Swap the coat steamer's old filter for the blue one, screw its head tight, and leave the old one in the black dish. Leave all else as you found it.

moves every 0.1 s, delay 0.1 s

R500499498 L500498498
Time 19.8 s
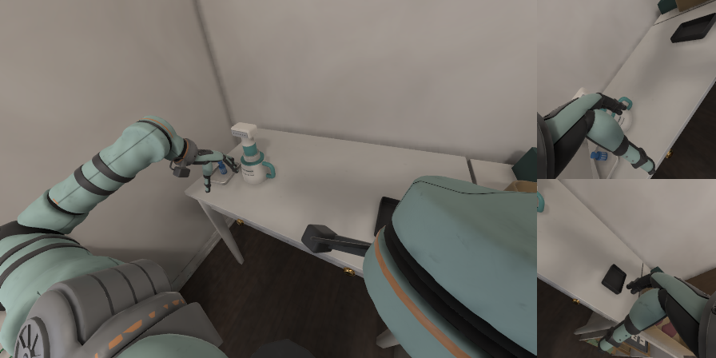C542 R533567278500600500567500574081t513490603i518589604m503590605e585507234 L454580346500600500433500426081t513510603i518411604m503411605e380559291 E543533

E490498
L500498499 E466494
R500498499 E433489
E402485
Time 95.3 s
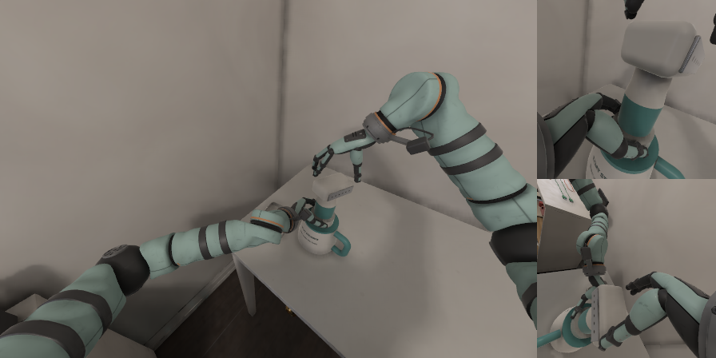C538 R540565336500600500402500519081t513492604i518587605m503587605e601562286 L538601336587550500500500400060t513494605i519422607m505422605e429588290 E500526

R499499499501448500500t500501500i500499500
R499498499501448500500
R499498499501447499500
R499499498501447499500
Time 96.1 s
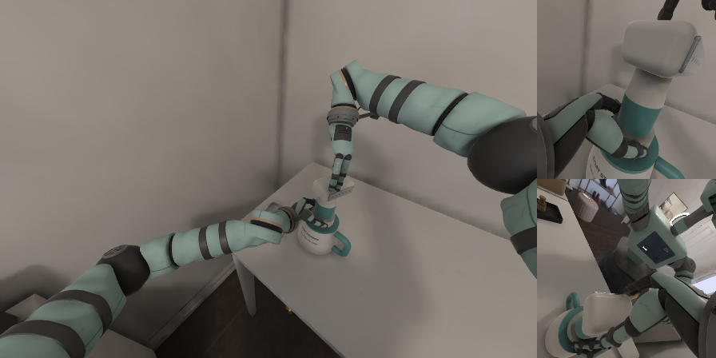C538 R539564336499600499480499402078t513493604i518582606m503586605e575527294 L538601336587550500500500400060t513494605i520422607m505422605e429588290 E500526

R501499498501457499500
R502499498501453499500
R501500497500449499500
R501500497500448499500
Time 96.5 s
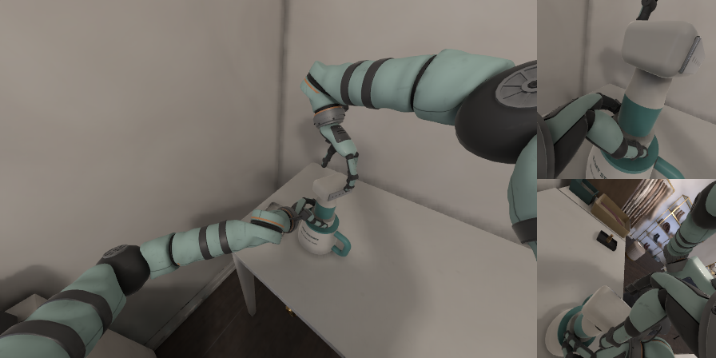C538 R540564336499600500547500412078t513493604i518582606m503586605e559514291 L538601336587550500500500400060t512494605i520422607m505422605e430588290 E500526

R501500498500447499500
R500499499500448500500
R500499499500448500500
R500499499500448500500
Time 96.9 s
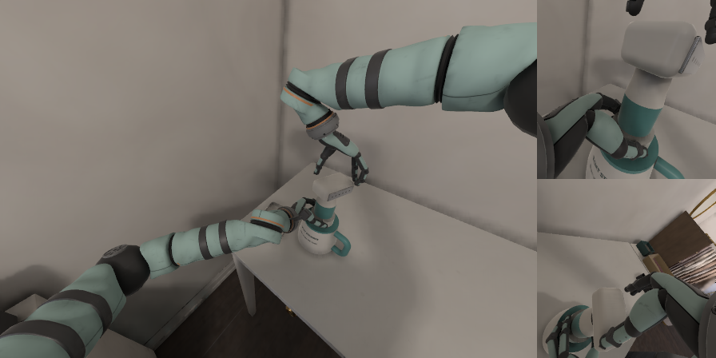C538 R540564335500600499597500474078t513493604i518582606m503586605e562506286 L538601336587550500500500400060t512494605i520422607m505422605e430588290 E500526

R500498499500448500500
R500498499500449501500
R500499498500449501500
R500499498500449500500e544509488
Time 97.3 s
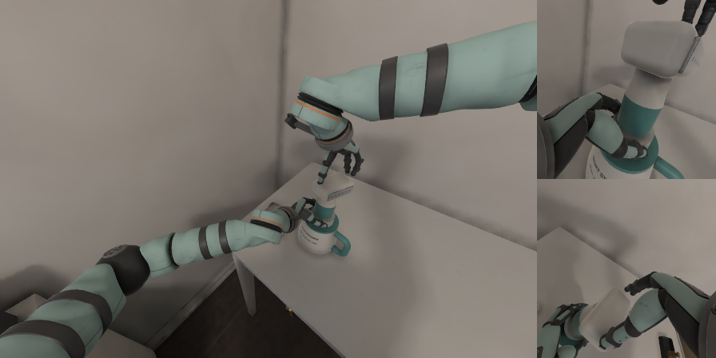C538 R540564336500600499585500552078t513493604i518582606m503586605e575501280 L538601336587550500500500400060t512494605i520422607m505422605e430588290 E500526

R500498499500448500500
R501499500500448501500
R501498499500450501500
R501499499500454501500
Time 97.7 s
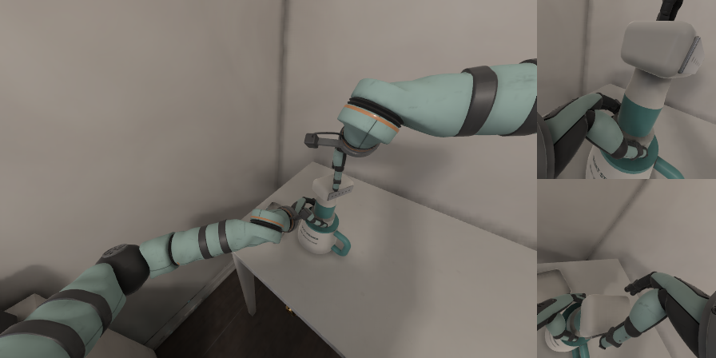C538 R540564335501600500521500598078t513493604i518582606m503586605e595506273 L538601336587550500500500400060t512494605i520422607m505422605e429588290 E500526

R500499500500460501500
R500499500499467501500
R500499500499475501500
R500499500500488501500
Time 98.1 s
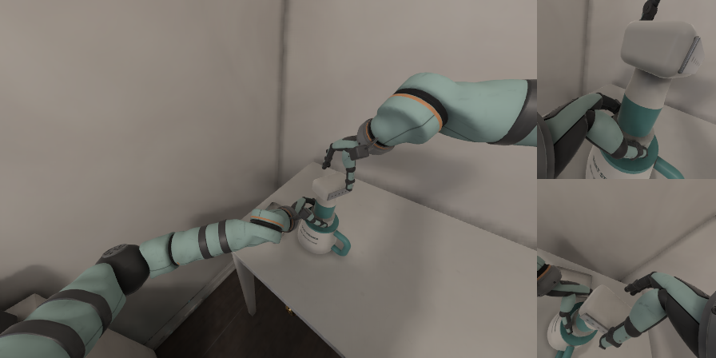C538 R539564335501600500464500593078t513493604i518582606m503586605e607513269 L538601336587550500500500400060t512494605i520422607m505422605e429588290 E500526

R500499499500497500500
hold
hold
hold
R499506499t500501501i500504499
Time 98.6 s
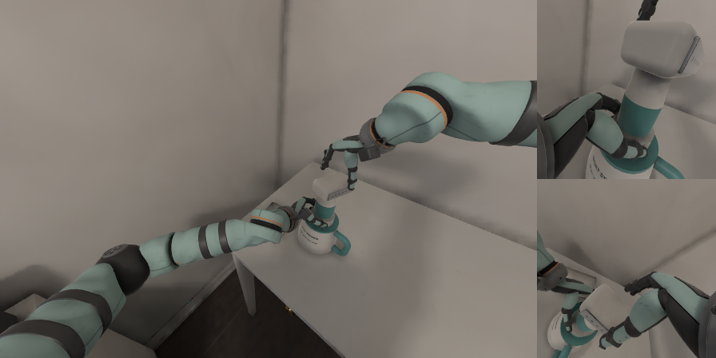C538 R540564335500600500457500591078t513493604i518582606m503586605e608515268 L538601336587550500500500400060t512494605i520422607m505422605e429588290 E500526

R499514499500501500500t500508501i500499499m500494500
R498516499t500513500i500493499m500489500
R498512499500501500500i500491499m500489500
R499507499500502500500t500509499i500491499m500489499
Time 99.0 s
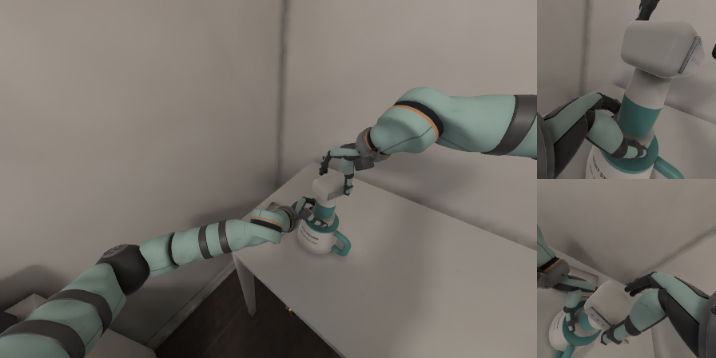C538 R539569335500600500458500591068t513500605i518580606m503581606e608517269 L538601336587550500500500400060t512494605i520422607m505422605e429588290 E500526

R499502499500504500500t500497500i500489500m500488500e496498503
R499500500500511500500t500500501i500492500m500492500e493493503
R498500500500519500500t501516500m500499500
R498500498500529500500t503537494i500486499m500495499
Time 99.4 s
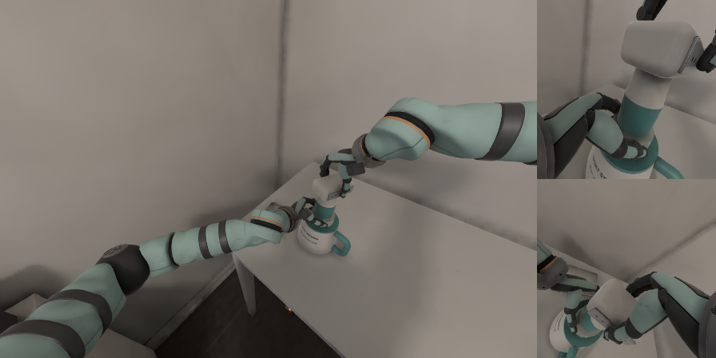C538 R539572336500600500467500594056t512501604i518569605m503570606e607516270 L538601336587550500500500400060t512494605i520422607m505422605e429588290 E500526

R498499498500539500500t505550484i499475495m500488497
R498499499500547500500i499473494m500486497
R497499501500551500500t505547484i499471493m500483496
R497499502500553499500
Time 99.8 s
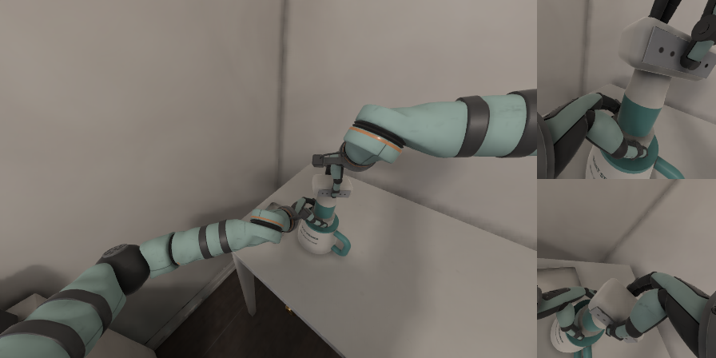C538 R538572336499600499522501598052t512507605i517571606m503572605e597510276 L538601336587550500500500400060t512494605i520422607m505422605e429588291 E500526

R498500501500553499500
R499500501501553499500 Li498515501m501527495
R500500501501554499500
R500500501500554499500
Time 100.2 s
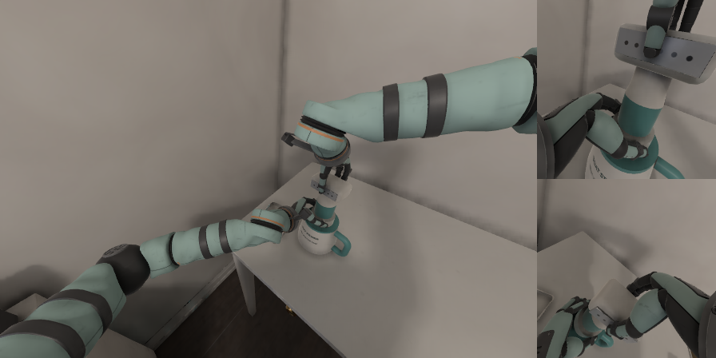C538 R538572336499600500585500552052t512507605i518570606m503572605e578506284 L538601336587550500500500400060t513494605i520422607m505422605e430588291 E500526

R500500501500553499500
R501500501500553500500
R502500501500553500500
R503500500500553499500
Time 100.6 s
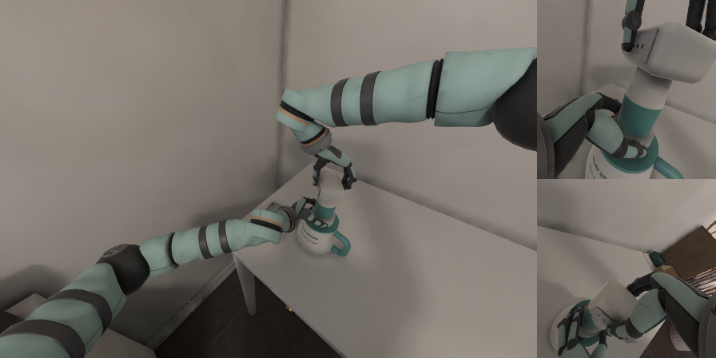C538 R538572337499600500596500473052t512507605i518570606m503572605e563510289 L538601336587550500500500400060t512494605i520422607m506422605e430588291 E500526

R503500499500553499500
R503500499500553500500
R503500499500553500500
R503500498500553500500
